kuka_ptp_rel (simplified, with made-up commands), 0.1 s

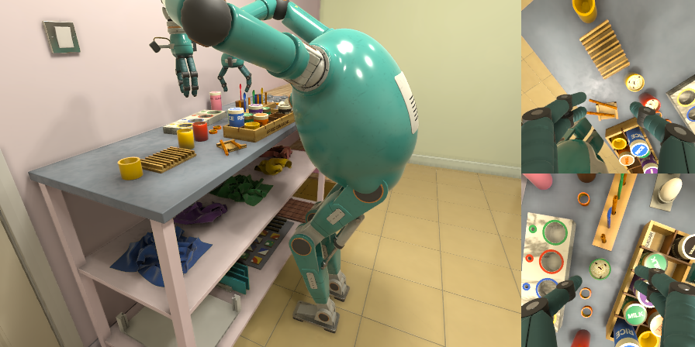R joints 148 39 -101 98 -61 85 61, 440 -15 994, 6 -22 -97, -94 -33 2, 74, tips 0 -46 145, 12 45 146, -12 45 146. L joints 144 108 -95 121 -65 102 9, 370 360 1044, 0 1 -100, 83 -56 -1, 61, tips 0 40 145, 12 -38 147, -12 -38 147. Torso joints 398. Base. Camera -236 1030 1167, 44 -80 -41, -88 -47 -3

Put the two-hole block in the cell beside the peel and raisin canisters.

R: PTP_REL {A1 -1.32, A2 3.57, A3 -0.22, A4 0.48, A5 -1.25, A6 -0.13, A7 -3.87}
R: GRIP(74.3)
L: PTP_REL {A1 -0.19, A2 -0.08, A3 -0.17, A4 0.06, A5 -0.10, A6 -0.23, A7 0.00}
L: GRIP(61.9)
SET_torso({t1 1.0})
